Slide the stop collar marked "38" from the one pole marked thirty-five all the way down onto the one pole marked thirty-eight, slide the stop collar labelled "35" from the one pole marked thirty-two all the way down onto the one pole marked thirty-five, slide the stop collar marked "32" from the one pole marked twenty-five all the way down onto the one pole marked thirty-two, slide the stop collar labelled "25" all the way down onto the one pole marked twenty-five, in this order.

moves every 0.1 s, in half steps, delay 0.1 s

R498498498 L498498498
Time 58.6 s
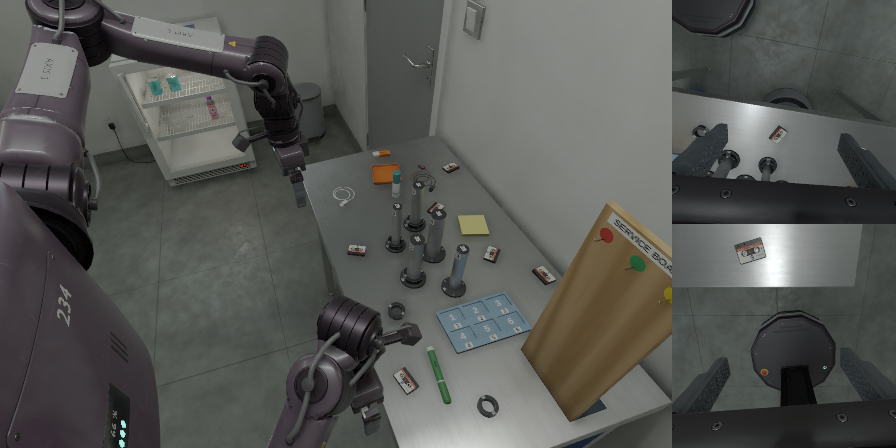C546 R494662313500600500536500407110e454639238 L463638418500600500464500593110e395540402

B500501499
B500505497
B501510494
R498500500 B502515491
B502520489
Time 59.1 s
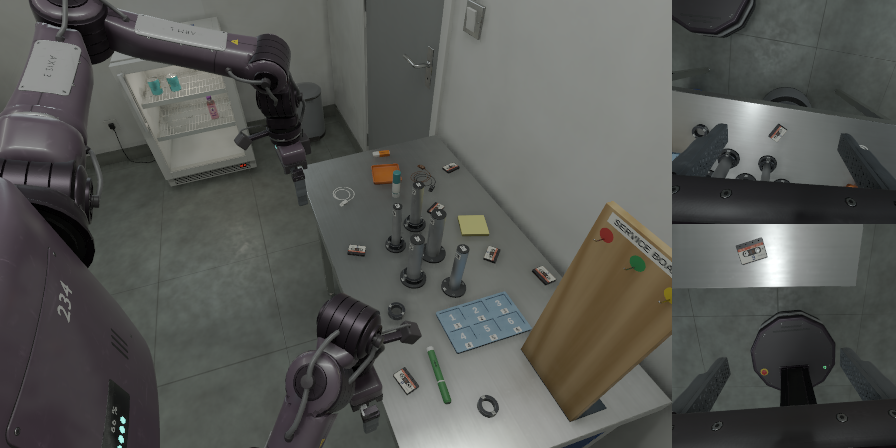C546 R493662314500600500535500406110e453639239 L464637420500600500465500594110e396540404

B503524486
B503528484
B503532481
B504537479
B505540477
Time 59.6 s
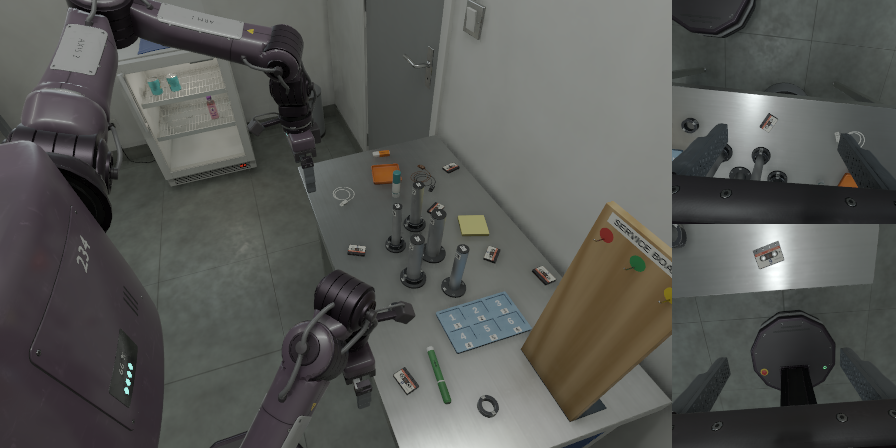C546 R492662324500600500529500404110e447639251 L469638431500600500471500596110e400540419

B505543475
B506547472
B506550471
B506551470
B507553469
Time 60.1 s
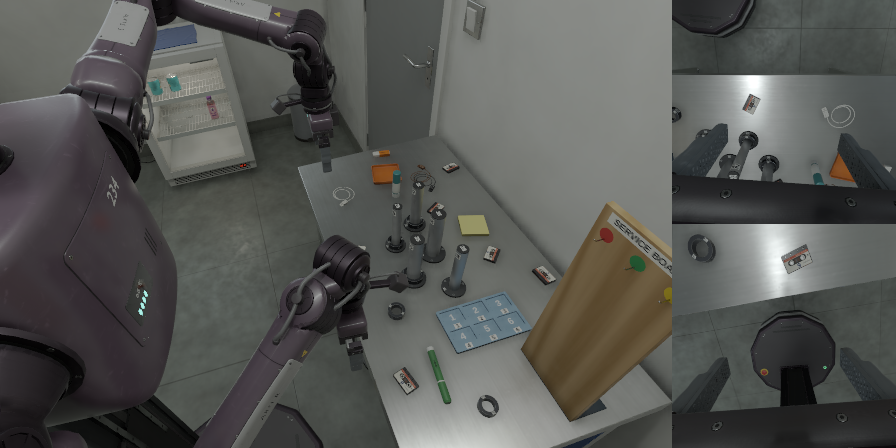C546 R491662341500600500519500402110e439639272 L479638450500600500481500598110e409540443

L497496495 B507555468
B507556467
B507556467
B507557467
B507556467
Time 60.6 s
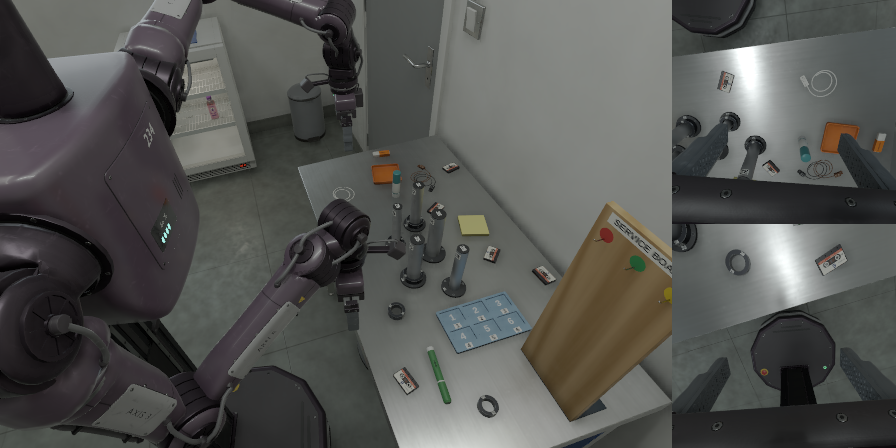C546 R493662360500600500506500400110e432639298 L495638470500600500494500600110e424540472

B507556467
B507555468
B507554468
B506552469
B506550471
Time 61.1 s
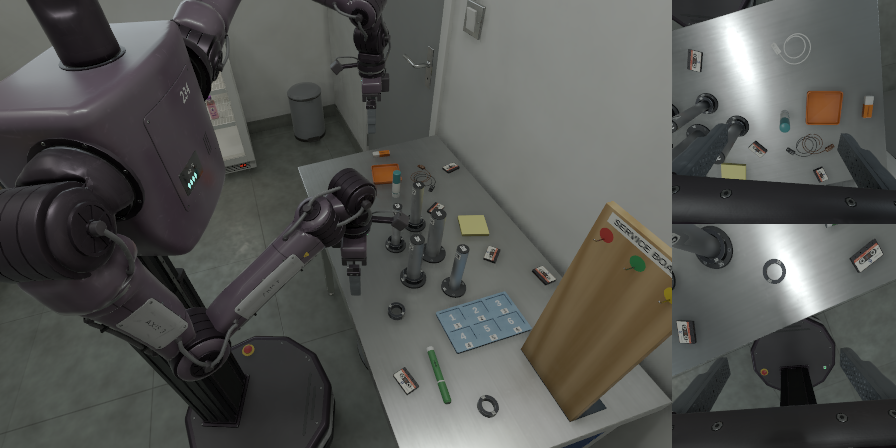C546 R496662379500600500493500400110e429639325 L512638488500600500507500600110e443540499

B506548472
B505544474
B505541476
B505538478
B504534480
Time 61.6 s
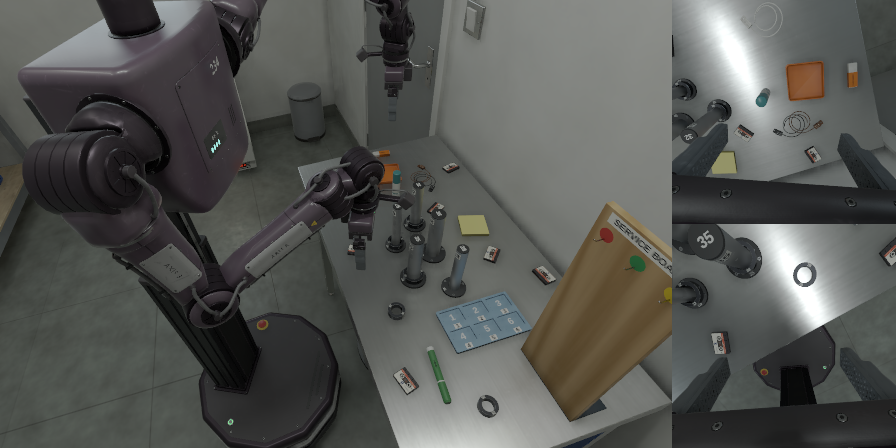C546 R501662394500600500483500401110e428639348 L528638501500600500517500599110e461540520

B503530482
B502526485
B502521488
B502517490
B501512493
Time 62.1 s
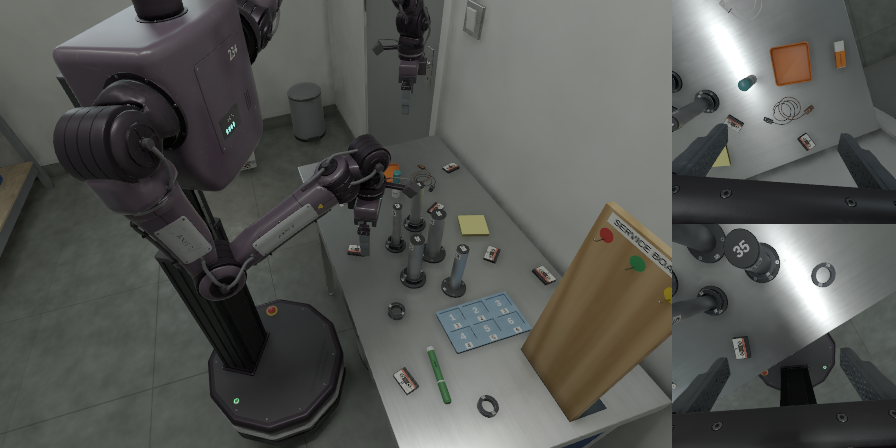C546 R505662403500600500477500403110e429639362 L538638508500600500523500597110e473540531

B501507496
hold
hold
hold
hold
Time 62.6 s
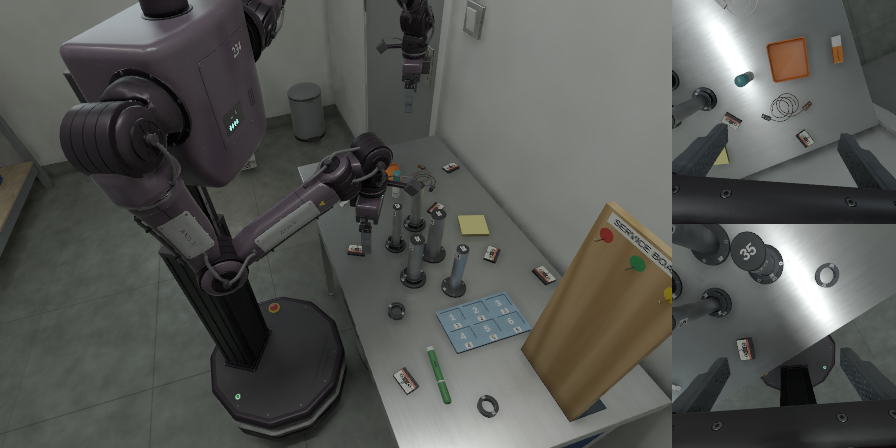C546 R505662404500600500476500403110e430639365 L540637508500600500524500597110e476540534

hold
hold
hold
hold
L497498497500502498460
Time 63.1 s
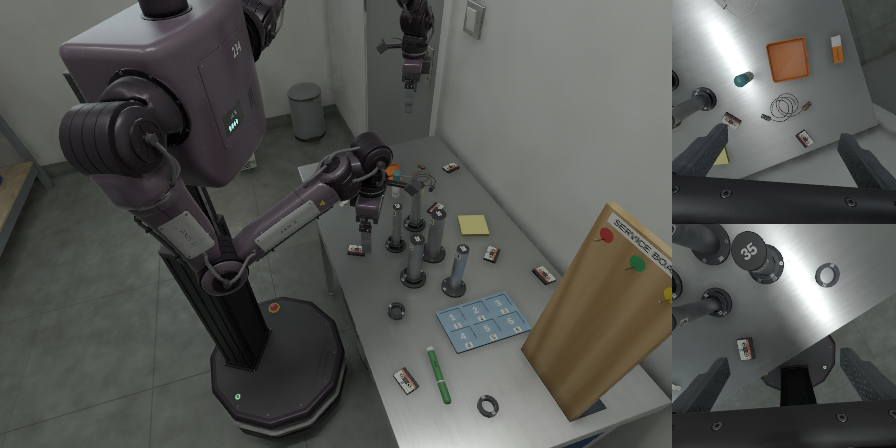C546 R506662404500600500476500403110e430639366 L540638509500600500524500597110e476540534

R498500489500502500500 L498498498499508496460
R502500482500506498500 L498496498496516491460
R504498472500508498500 L500496500494526482500
R504498464500510498500 L500498498495536478500e455530529
R505498460500512498500 L503498495496542474470e459488511
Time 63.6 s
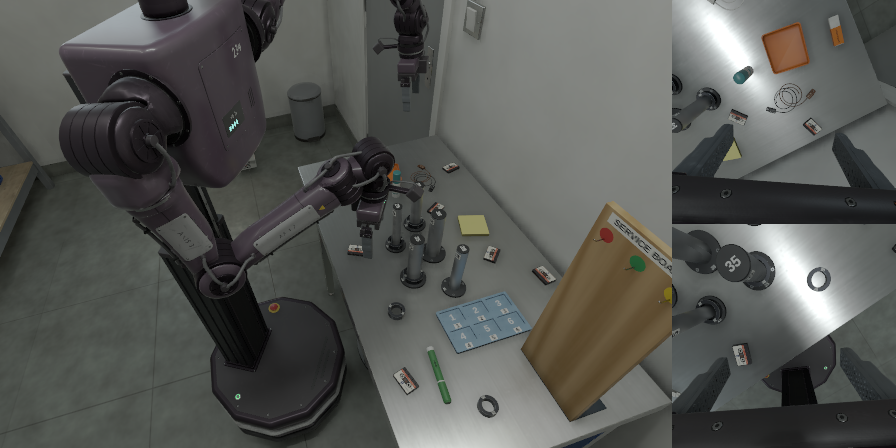C546 R507662400500600500472500404110e429639364 L541638508509599495539501592092e470545538

R508500455500514498500 L504496493499546469500e457454499
R509500449500514498500 L502496490499548467500e454450496
R511500443501516496500 L499500475502552462500
R512500439501518496500 L499504457506556456500
R512500437500518498500 L498508436508558455500
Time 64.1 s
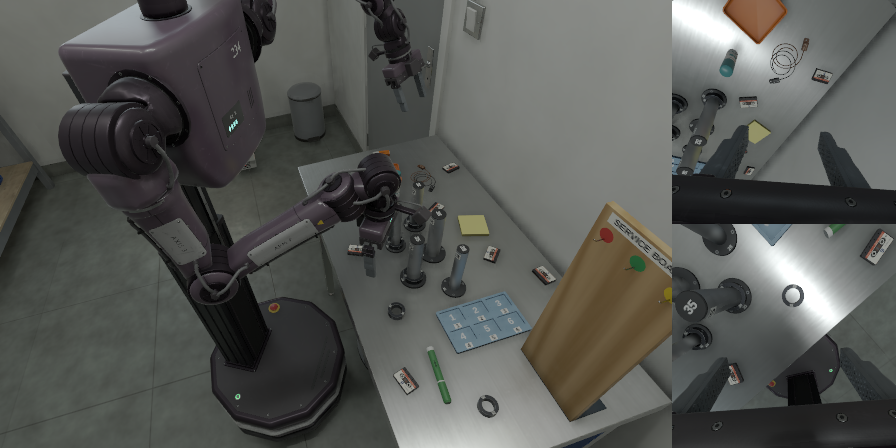C546 R510662386503600501458502409110e427639361 L542638504536592485575482564069e458536539

R512500437500518498500 L498510420514556456500
R512500437499520496500 L495514411521554462500
R512500437499520496500 L492516410527554469500
R512500437501518496500 L489518411530552476500
R512498437501518496500 L489518413533550481500
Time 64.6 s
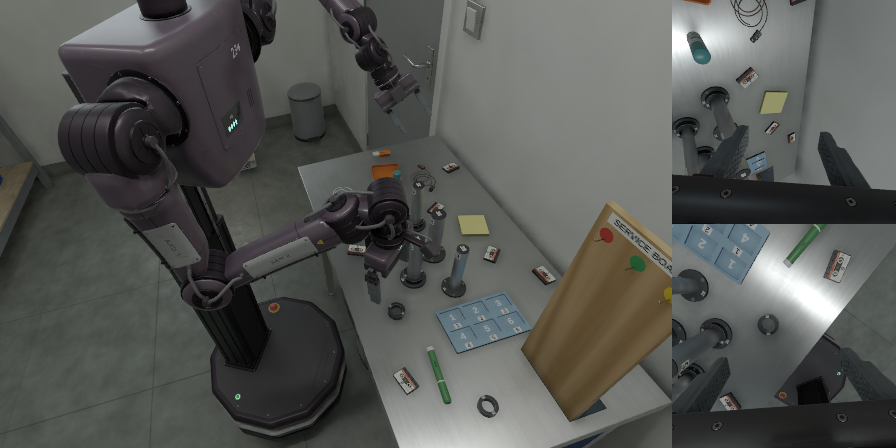C546 R514663369506600500442504418110e427639358 L542642481555580476583446512069e458539540

R512498437500518498500 L489518413536550484500
R512500437498518498500 L489518413536550484500
R511500441499518496500 L488518415536550484500
R510500445501516496500 L488518415536550484500
R507500459500512498500 L489516413536552484500
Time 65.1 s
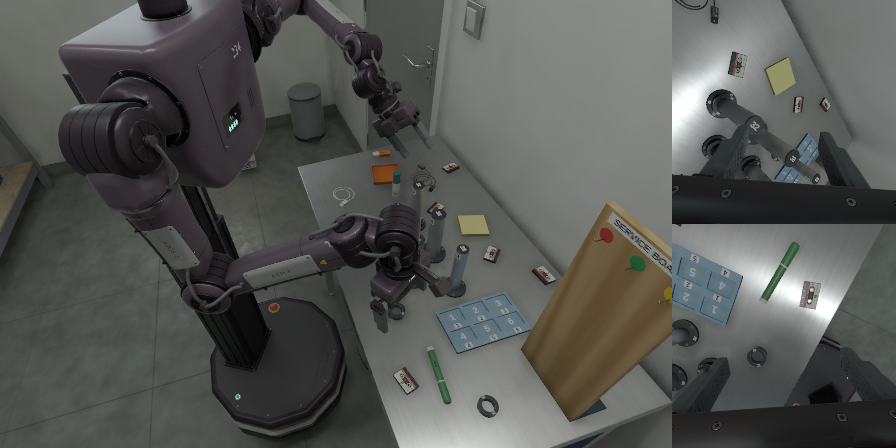C546 R518663352508600500429506429110e428639356 L539647458556579476565440454069e466571542

R504498474500508498500 L489518411536552484500
R499498485 L489518411535550483500
L487518411535550483500
L487518413536552484500
R498500500 L489518413536552484500
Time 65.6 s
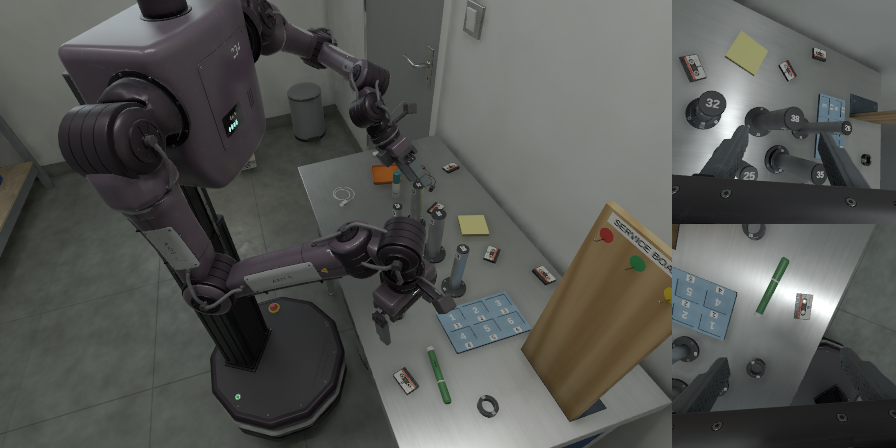C546 R519663347509600500426507433110e429639355 L537653433556579475523457413069e475603527

L489518413536550484500
L489518413536550484500
L488516417534548485500
L490514426530544486500
L492510445523532491500
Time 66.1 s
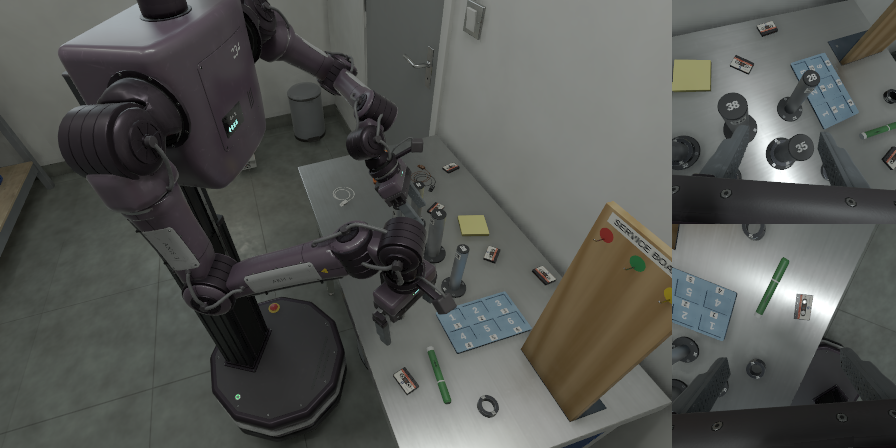C546 R519663347509600500426507433110e429639355 L535658410556579476473490404069e487613508

L493506466514520493500
L495502485505510497500
L497498497500504500500
hold
L498500502500500500500
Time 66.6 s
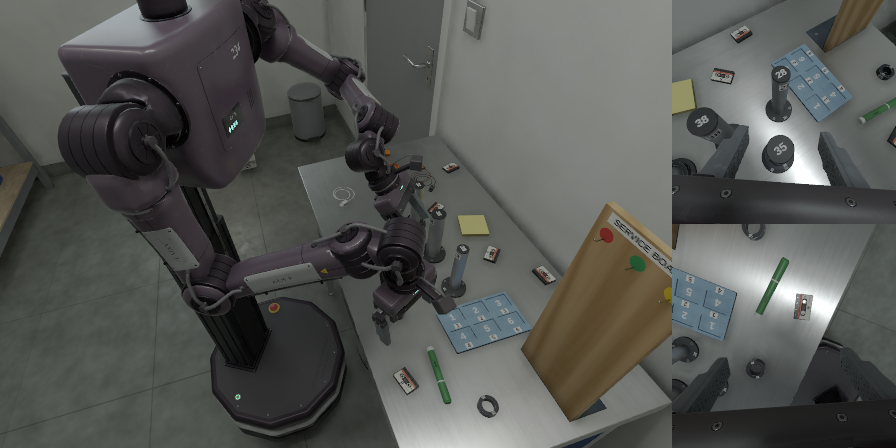C546 R519663347509600500426507433110e429639355 L534660403556579475459500409069e493613500

hold
hold
R498498500
R496496499 L496496499
hold
hold
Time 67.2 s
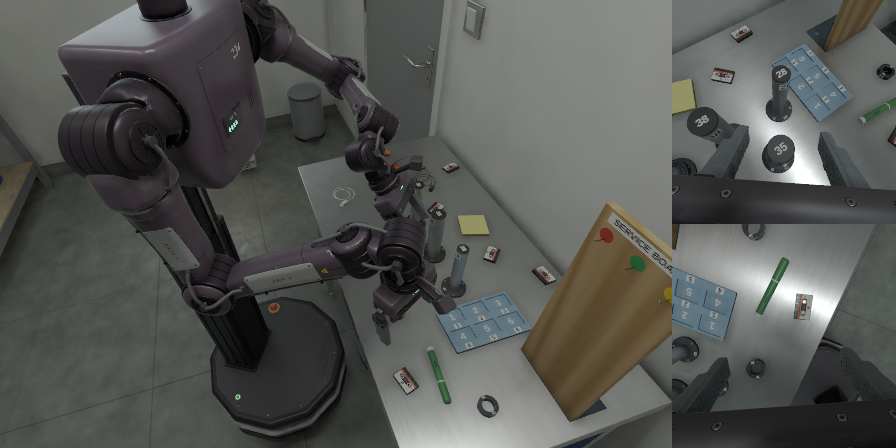C546 R519663347509600500426507433110e429639355 L534660403556579475460500409069e493613500

hold
L500510502
L500526502
L500548502
L500568502
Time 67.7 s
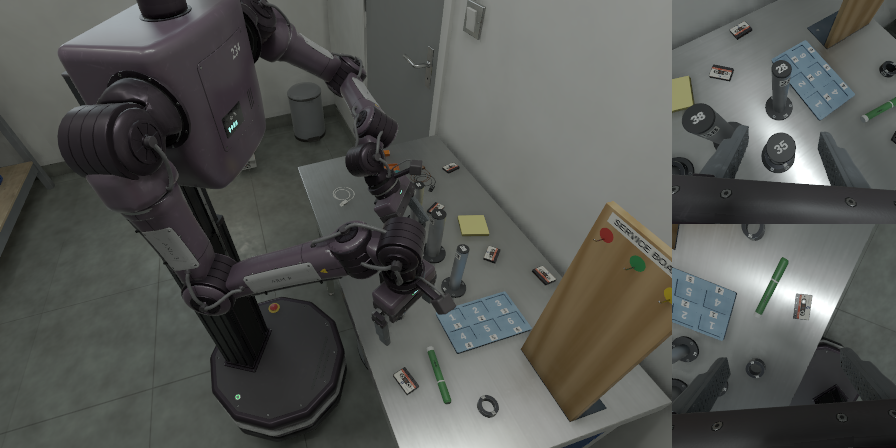C546 R519663347509600500426507433110e429639355 L534664403556579475460500409069e493612501

L500584502
L500592502
L498592502
L496592499
L498586500
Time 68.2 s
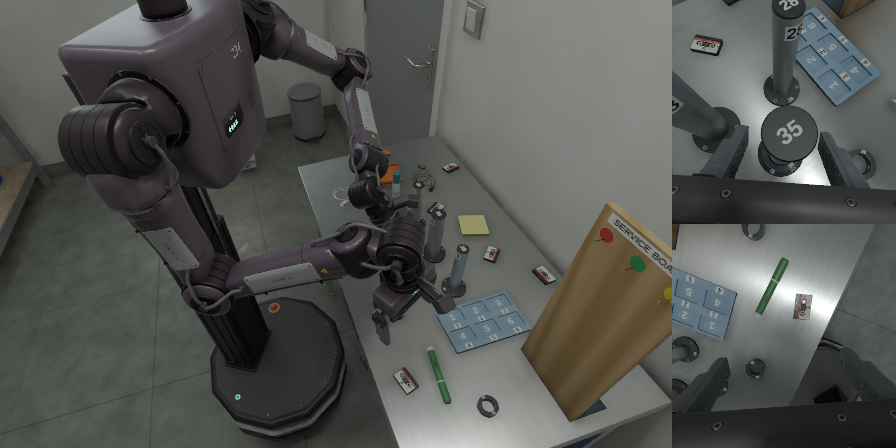C546 R519662347509600500426507433110e429639355 L534688404556579476460500408069e497608500

L498576502
L496554501
L496532501
L498514500
hold
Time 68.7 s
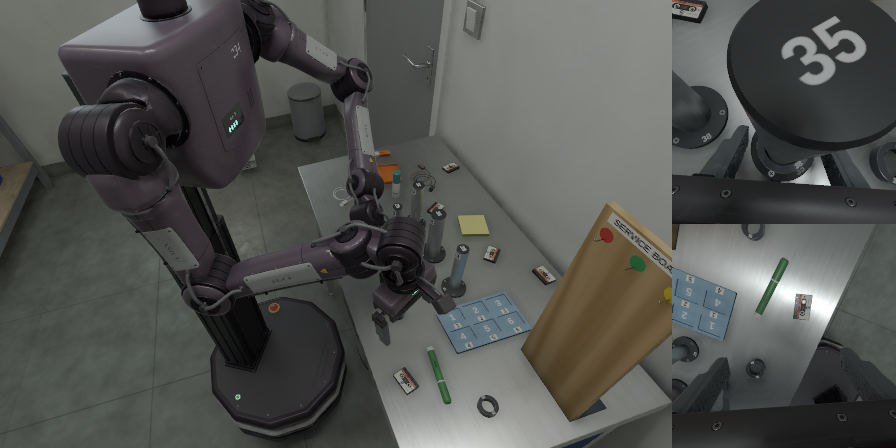C546 R519662347509600500426507433110e429639355 L534704404556579475460500409069e497612493

hold
L498498500500500498473
hold
hold
hold
hold
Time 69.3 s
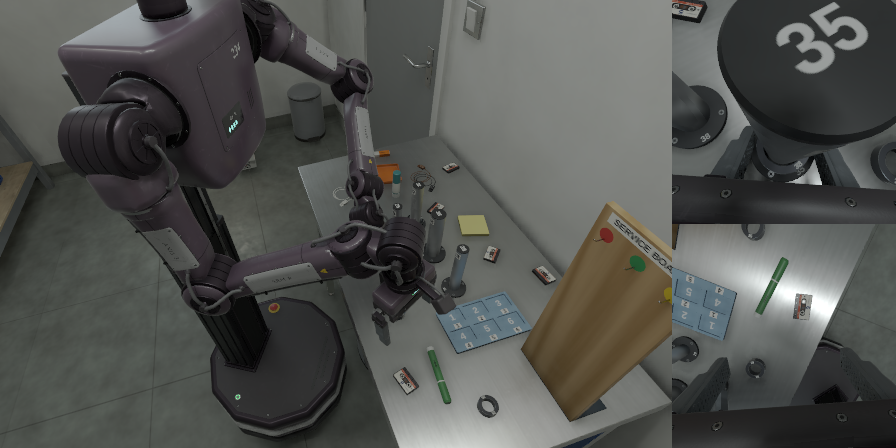C546 R519663347509600500426507433110e429639355 L534704403557579475460500409053e497612493

hold
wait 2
L498488502
L498472502
L500448500
L498428500500498500500
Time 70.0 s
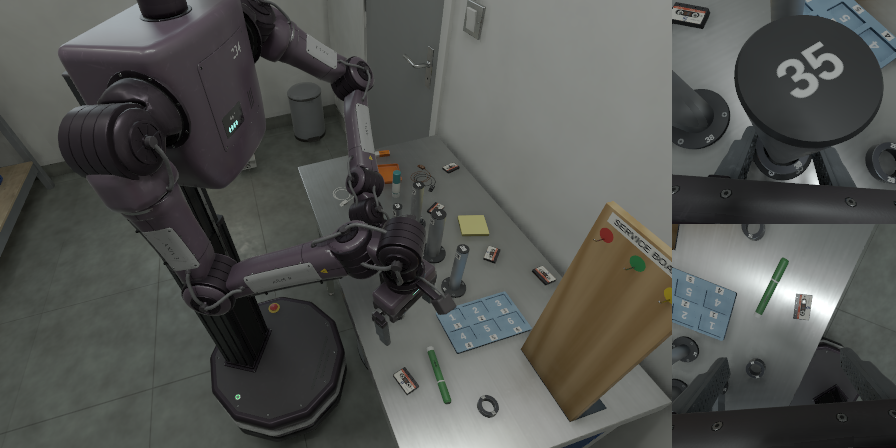C546 R519663347509600500426507433110e429639355 L534700404557579475459500409052e498611494

L498414500
L498408500500500500500
L498406500500506500500
L498406500500510500500
L498412500500518500500
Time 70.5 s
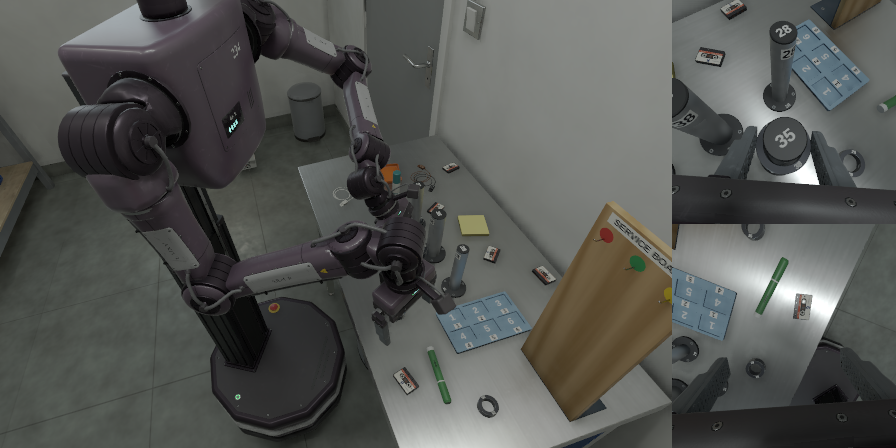C546 R519663347509600500426507433110e429639355 L534676403556579474457500410052e497607502

L498422498500528500500
L500444500500534500500
L501466504500538500500
L504482509500538500500
L508492512500538500500
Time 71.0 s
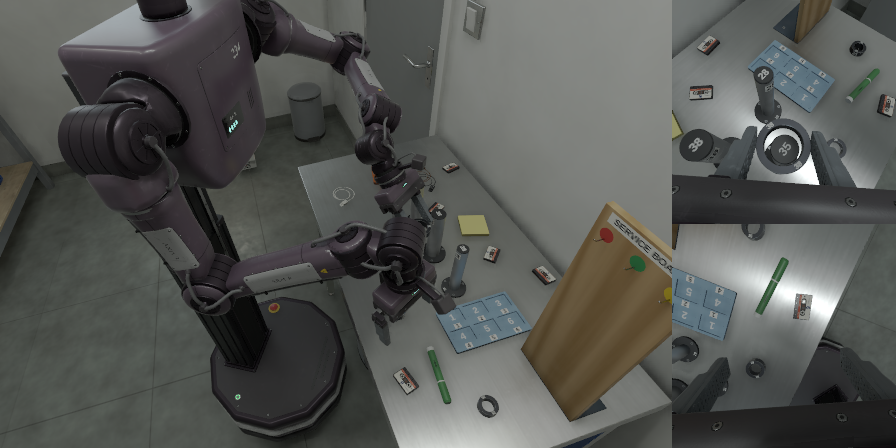C546 R519663347509600500426507433110e429639355 L535660404546579459433500426052e496601510

L511498515500538500500
L513498517500538500500
L510498519500538500500
L510498519500538500500
L512498519500538500500
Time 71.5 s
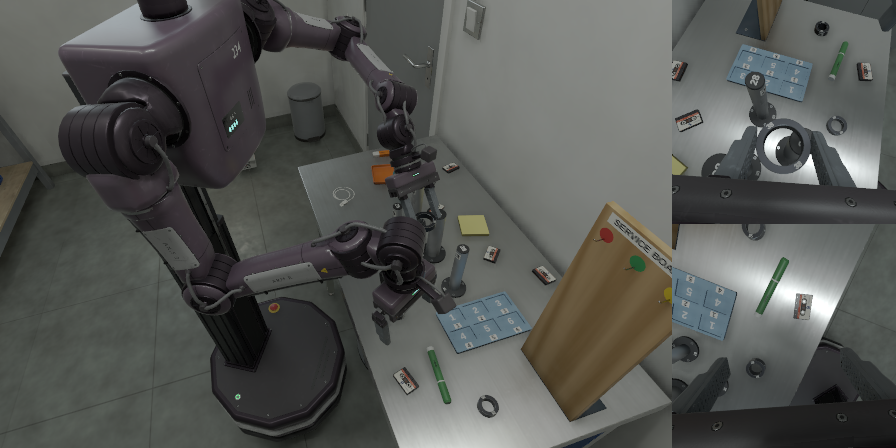C546 R519662347509600500426507433110e429639355 L538660409528579445410500455052e495594517

L513498517500538500500
R498500500 L512498519500538500500
L510498519500536500500
L510498519500536500500
L510498519500538500500
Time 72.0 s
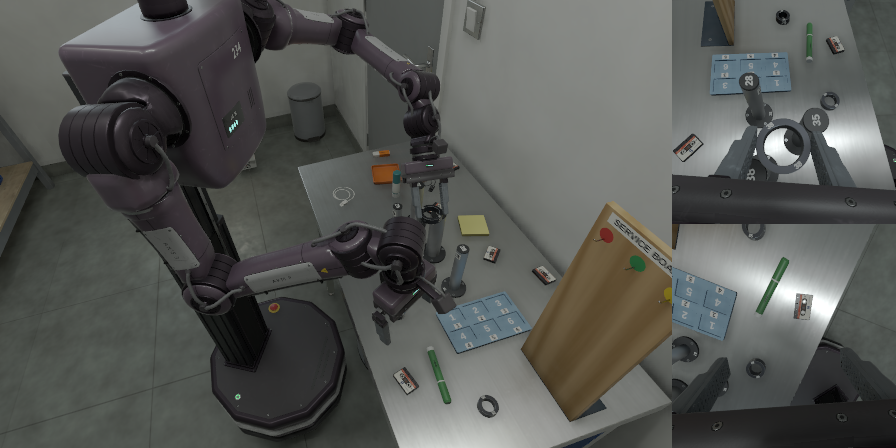C546 R519663347509600500426507433110e429639355 L542660414506579439400500491052e496590518

L511498517500538500500
L511498517502538500500
L510498519502538500500
L510498519500536500500
L510508519500534500500
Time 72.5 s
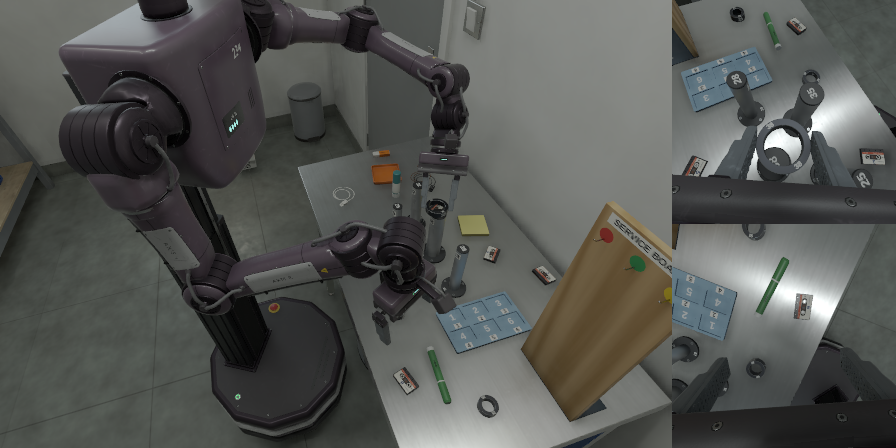C546 R519663347509600500426507433110e429639355 L546660420483579441404500527052e503586511

L509516516500532498500
L506518512500522498500
L503516507502514498500
L499510504
hold
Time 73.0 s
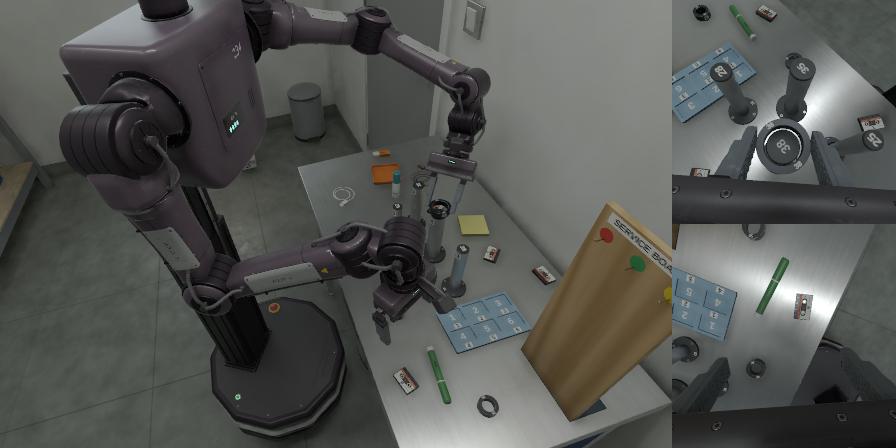C546 R519663347509600500426507433110e429639355 L548665423471579446412500548052e509584501

hold
hold
L497500497
L495502497
L495502497
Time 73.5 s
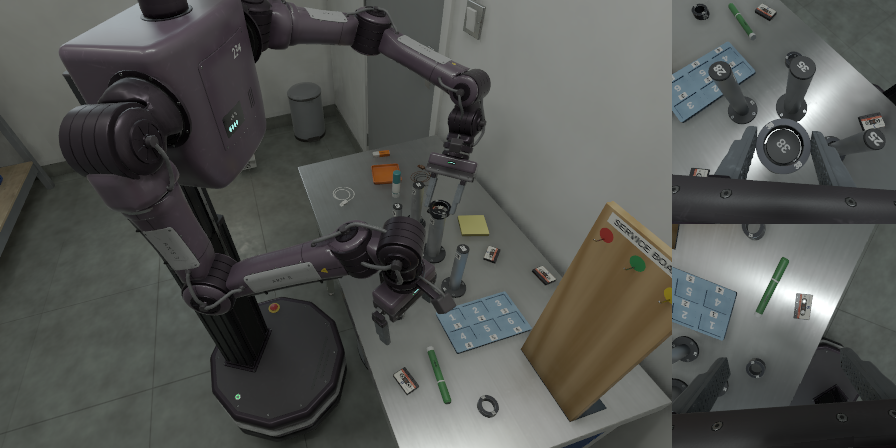C546 R519663347509600500426507433110e429639355 L548665423471579446412500548052e509584501

L495502497
L494504499
L496506499
L498508500
L496506499
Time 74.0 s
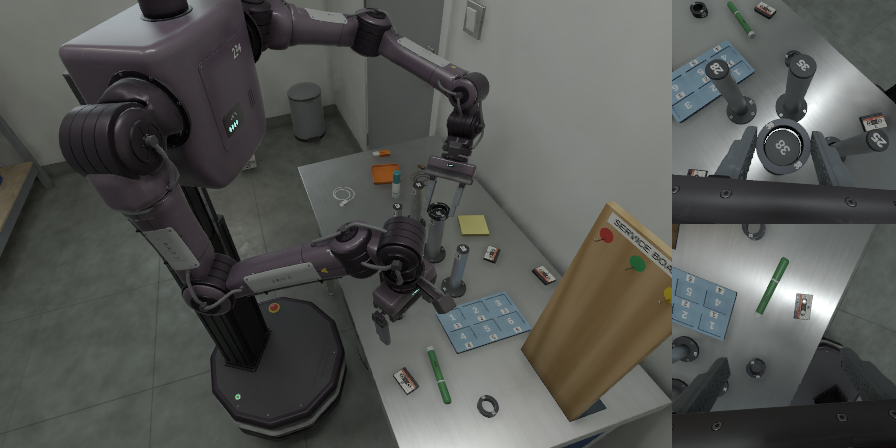C546 R519663347509600500426507433110e429639355 L548667423471579446412500548052e509585500

L496504499
L496500499
hold
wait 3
L494496499
hold
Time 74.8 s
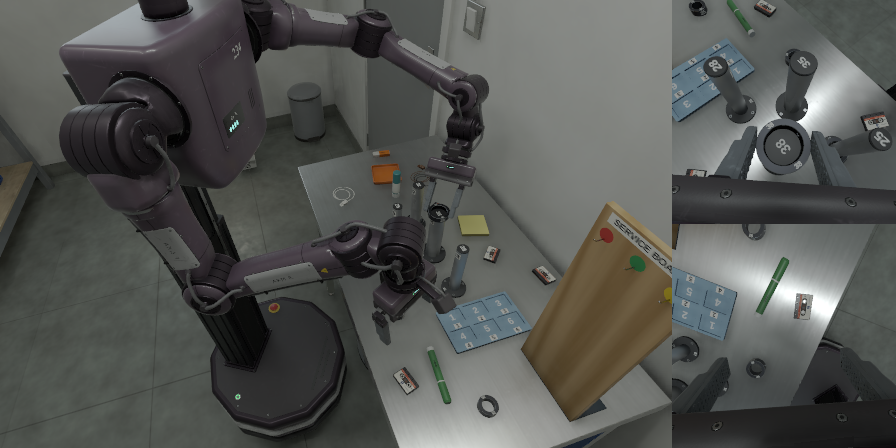C546 R519663347509600500426507433110e429639355 L548668423471579446412500548052e509585500

hold
L494506499
L494518499
L494540499
L494558499e511510470
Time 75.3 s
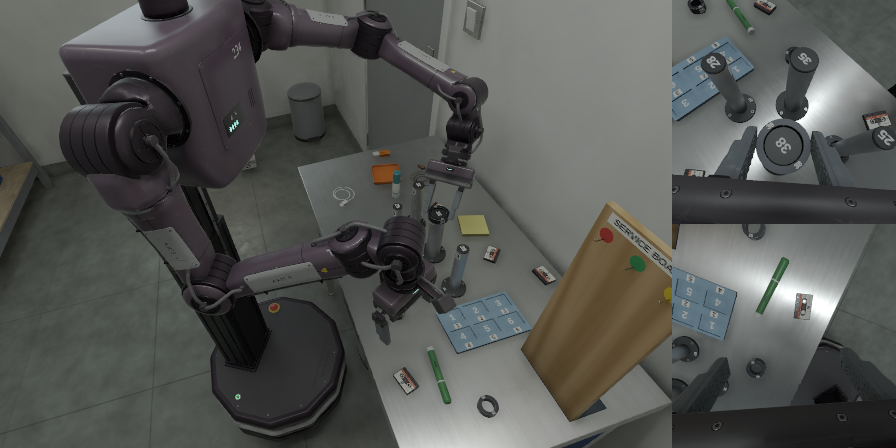C546 R519663347509600500426507433110e429639355 L548671423471579446412500548052e509586500

L494568499500500500500e510508465
L494572499e509514459
L494574499e508520455
L494574499500500500500e505522450
L494572499e504526448
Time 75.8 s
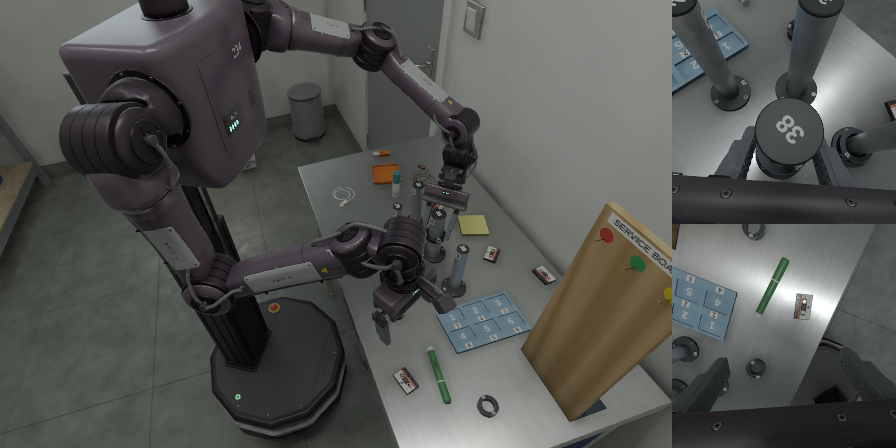C546 R519663347509600500426507433110e429639355 L548691423470579446412500548052e511590491

L494564499e499528451
L494546499e497524458
L494530499e497518469
L494516499
L494506499500500500513
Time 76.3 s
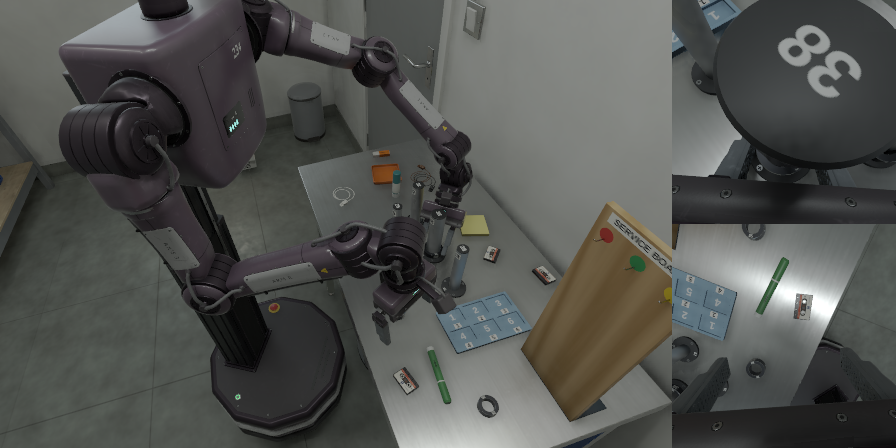C546 R519663347509600500426507433110e429639355 L548704423471579446412500548052e511595481

hold
hold
hold
hold
hold
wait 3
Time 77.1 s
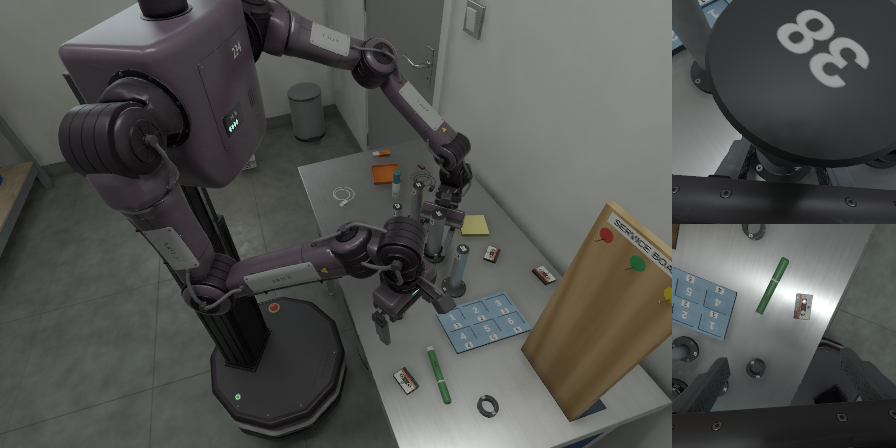C546 R519663347509600500426507433110e429639355 L548704423471579446412500548053e511596481

hold
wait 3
L498498502
L500498502
hold
hold
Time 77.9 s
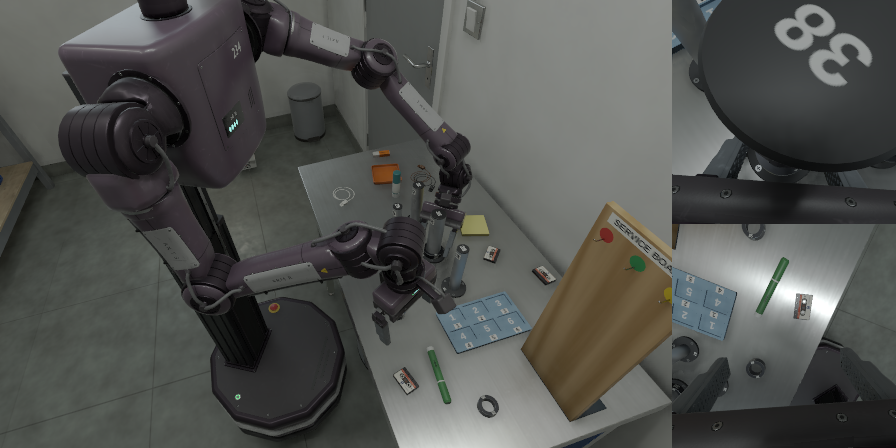C546 R519663347509600500426507433110e429639355 L548705423471579446412500548065e511596480

L496486501
L496472501
L498450500
L498432500
L498418502
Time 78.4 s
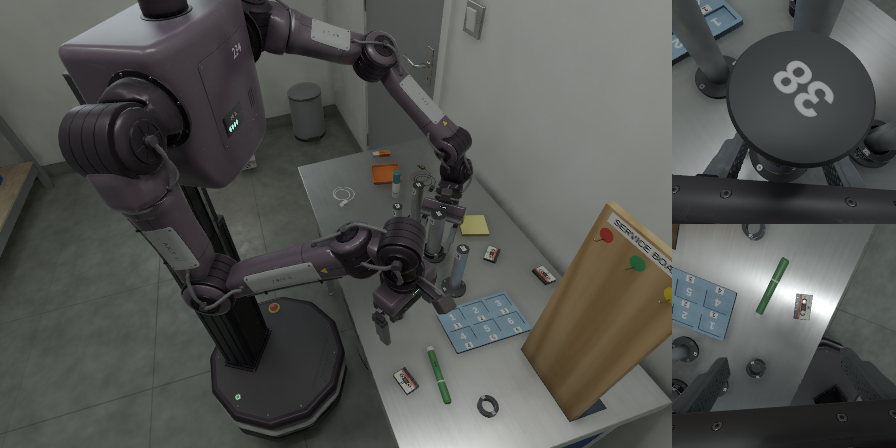C546 R519663347509600500426507433110e429639355 L547699423471579446412500548065e512592485

L496412501
L498408500500496500500
L498410498500490500500
L498416500500482502500
L498426500500474502500
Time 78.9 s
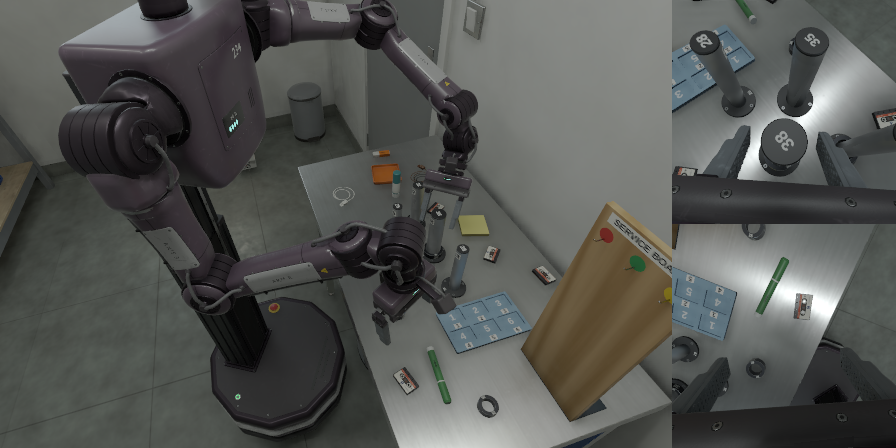C546 R519663347509600500426507433110e429639355 L548675423473579445410501544065e512578499

L496446509500468500500
L493466521500466500500
L487484540498464502500
L483496558498464500500
L480510571500464500500
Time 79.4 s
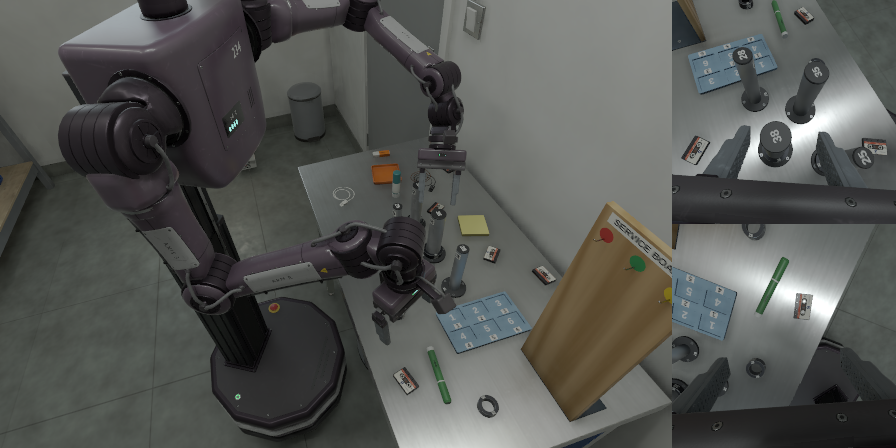C546 R519663347509600500426507433110e429639355 L547662428491579439401500515065e502574517

L479522575500464500500
L479544573500466500500
L481564565500466500500
L488580546500466500500
L492584527500470500500
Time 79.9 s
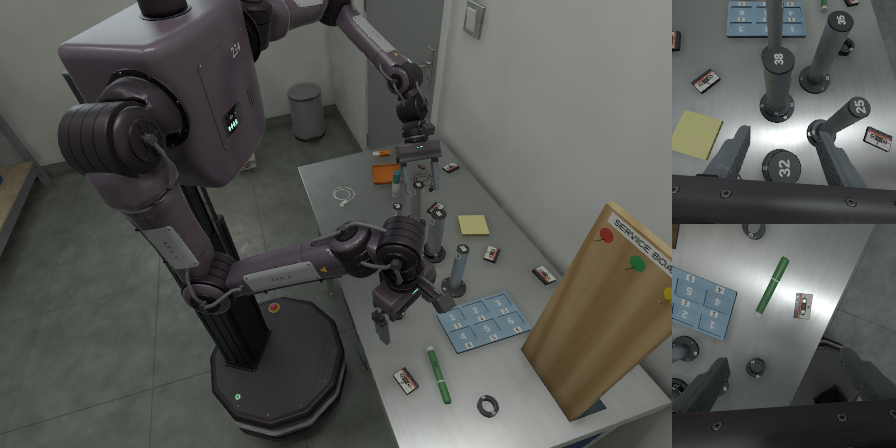C546 R519662347509600500426507433110e429639355 L542670446510579439401500484065e485576532

L495586511500478500500
L497586503500486498500
L496580499
L496570499
L498550498
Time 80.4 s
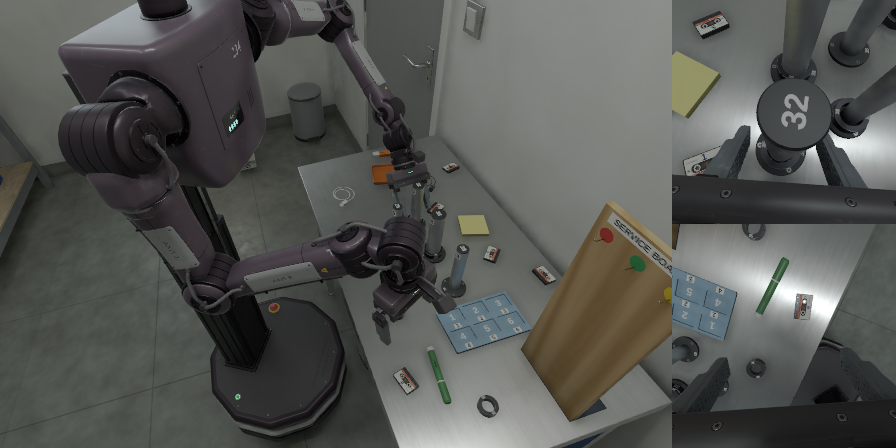C546 R519663347509600500426507433110e429639355 L541696452522579443407500464065e487586528

L498530498
L498512500500500500500
hold
hold
L496498499500500500474
hold
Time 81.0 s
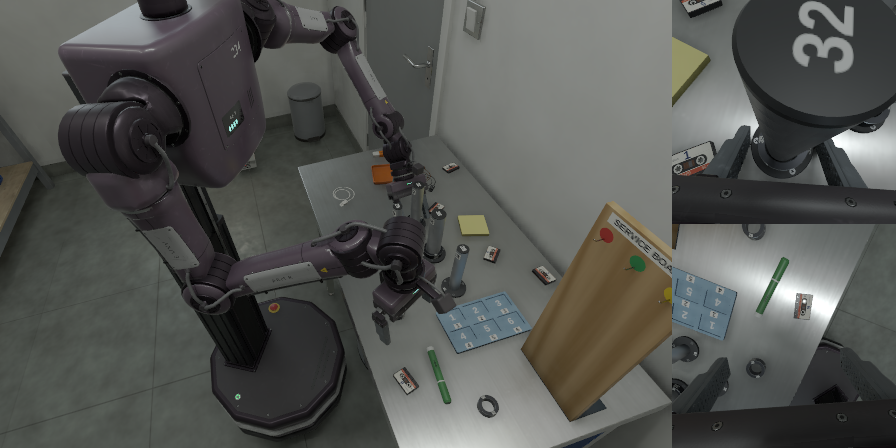C546 R519663347509600500426507433110e429639355 L541704452522579442407500464065e489590524

hold
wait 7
L498500498
hold
hold
L498488498
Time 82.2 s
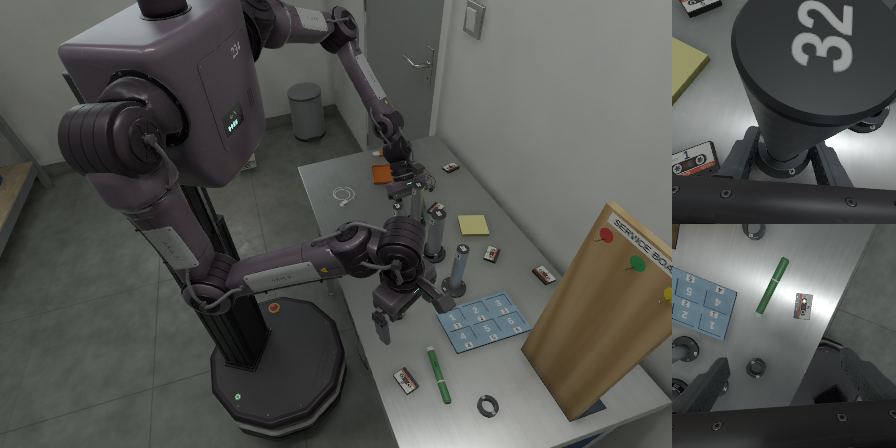C546 R519663347509600500426507433110e429639355 L541704452522579442407499464049e489591524

L498472498
L500446498
L498426500
L498412500
L498406498
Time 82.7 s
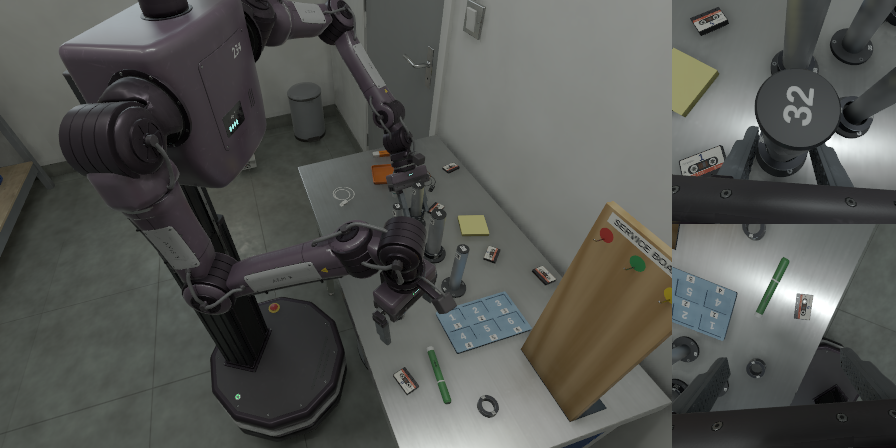C546 R519663347509600500426507433110e429639355 L541694452522579443407500464049e486585529

L498406498500496500500
L498406498500492500500
L498412498500484500500
L499422496500476500500
L497442487500470500500
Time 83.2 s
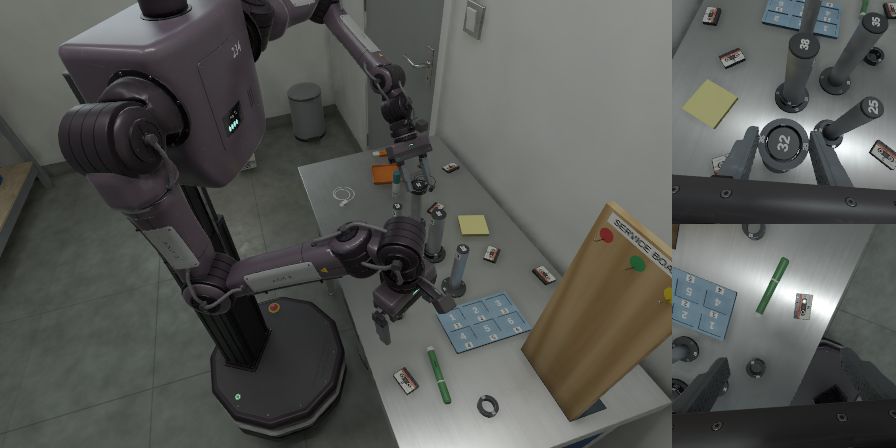C546 R519663347509600500426507433110e429639355 L541669452526579445410500457049e477574537

L496464472500468500500
L492482445498468500500e528510484
L487494419498468500500e555520467
L485498404500468500500
L482498398500468500500
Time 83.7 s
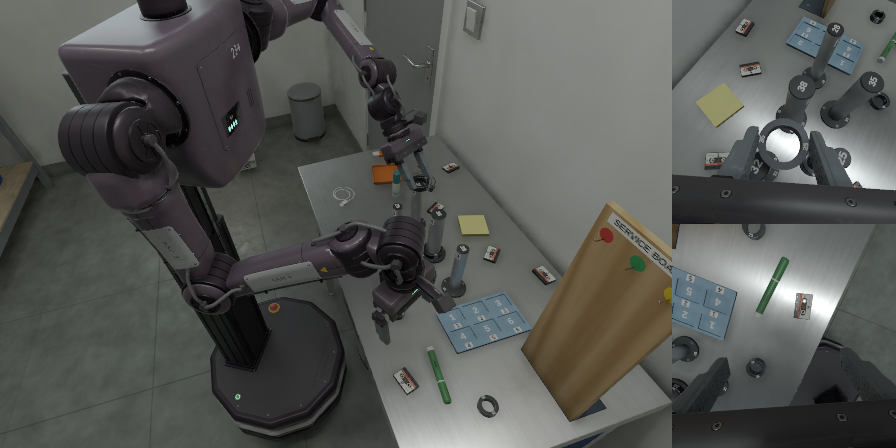C546 R519663347509600500426507433110e429639355 L540660441542579454427499432049e481574535

L480498397502468500500
L482500400502468500500
L483506404500470498500
L484514414500474498500
L487518440500480500500
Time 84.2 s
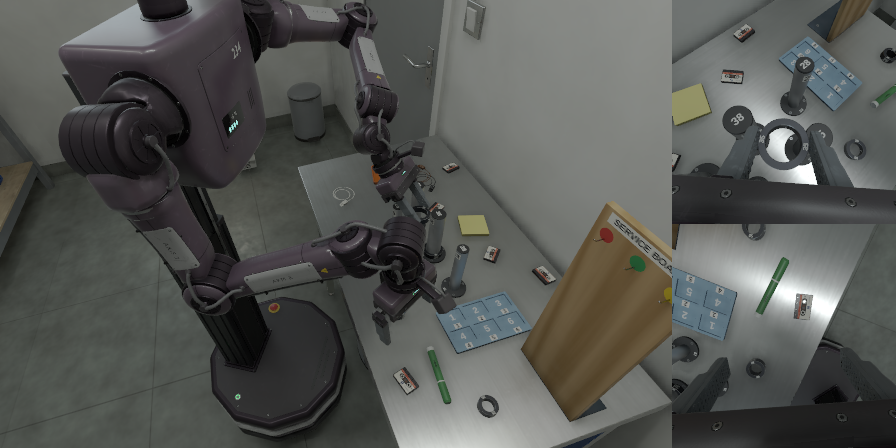C546 R519663347509600500426507433110e429639355 L536661413553579470450500413049e503587511

L490516463498488500500
L493510484498494500500
hold
hold
hold
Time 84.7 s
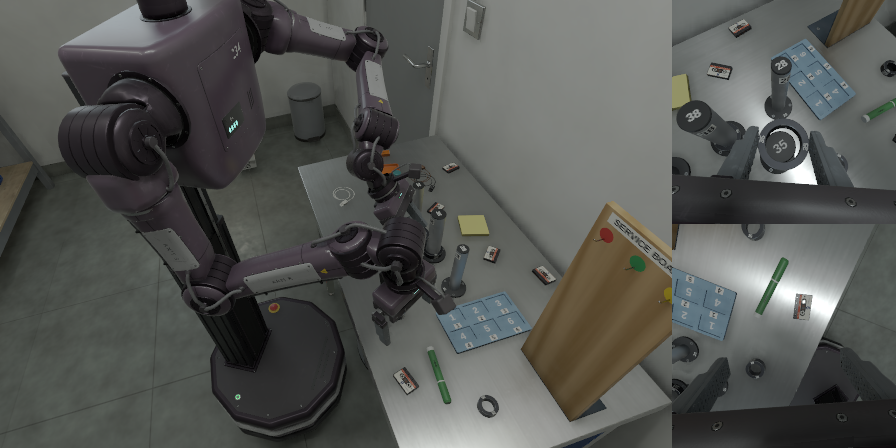C546 R519663347509600500426507433110e429639355 L534665403556579475460500408049e507595498

hold
hold
L498502502
L497506503
L497508503
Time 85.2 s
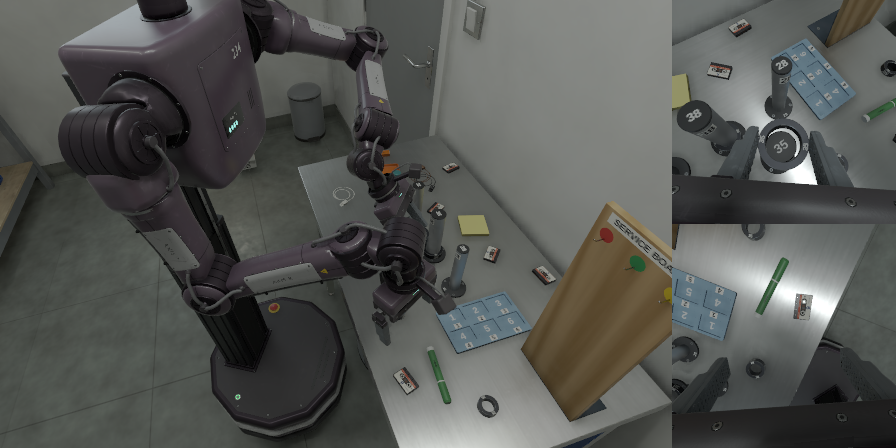C546 R519663347509600500426507433110e429639355 L534665403556579475460499408049e507595498

L498508500
L498508500
L498506500
hold
hold
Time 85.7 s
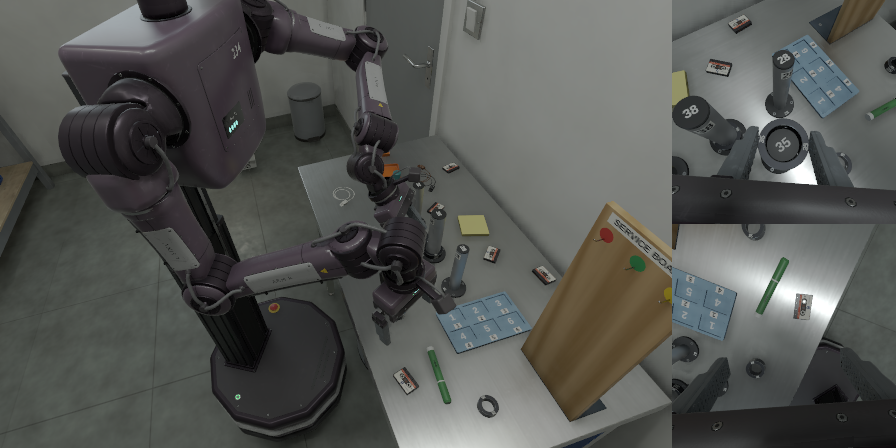C546 R519663347509600500426507433110e429639355 L534668404556579475460500408049e507595498

hold
L498506500
L498520500
L498538500
L498554500e505498485
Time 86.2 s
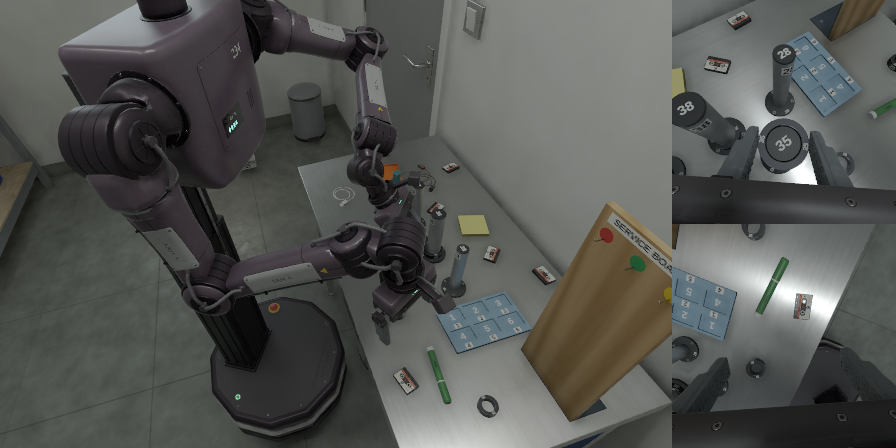C546 R519663347509600500426507433110e429639355 L534671404556579475460500408049e507595498

L498566500
L498570500
L498574500
L498572500
L498568502
